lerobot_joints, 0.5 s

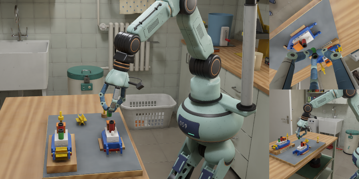R joints -11 22 89 -6 45 12, 576 101 190, 28 0 -96, 96 6 28, 14, tips 0 -13 145, 13 8 146, -14 8 146. Torso joints 273. Base. Camera 1234 1145 676, -56 -76 -31, -81 58 3
{"j1.pos": -11.3, "j2.pos": 22.0, "j3.pos": 88.8, "j4.pos": -6.5, "j5.pos": 45.3, "j6.pos": 11.5, "grip.pos": 10, "thumb_x.pos": 0.0, "thumb_y.pos": -13.2, "thumb_z.pos": 145.5, "index_x.pos": 13.3, "index_y.pos": 8.2, "index_z.pos": 146.0, "middle_x.pos": -14.1, "middle_y.pos": 7.7, "middle_z.pos": 145.5, "t1.pos": 273.5, "forward.pos": 0.0, "left.pos": 0.0, "turn_left.pos": 0.0}

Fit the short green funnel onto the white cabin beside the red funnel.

{"j1.pos": -12.0, "j2.pos": 25.3, "j3.pos": 92.5, "j4.pos": -6.4, "j5.pos": 39.1, "j6.pos": 11.2, "grip.pos": 0, "thumb_x.pos": 0.0, "thumb_y.pos": -6.0, "thumb_z.pos": 141.9, "index_x.pos": 1.3, "index_y.pos": 2.2, "index_z.pos": 140.0, "middle_x.pos": -2.4, "middle_y.pos": 3.3, "middle_z.pos": 140.2, "t1.pos": 273.5, "forward.pos": 0.0, "left.pos": 0.0, "turn_left.pos": 0.0}
